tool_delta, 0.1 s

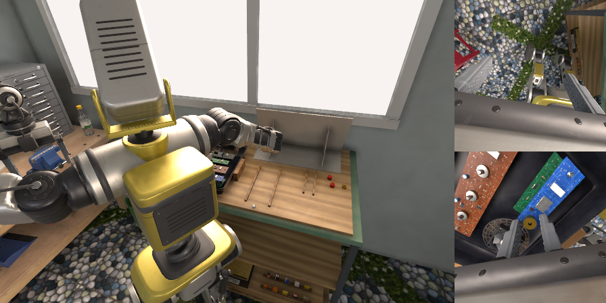R -140 691 874, 0 100 0, 50 0 -87, 29. L -540 398 556, 0 100 0, 80 0 61, 110. Base. Camera 768, -3 56 83, 100 5 0

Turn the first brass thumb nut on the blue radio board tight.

R500500500500500500505 L500500500500500500500 B500500500
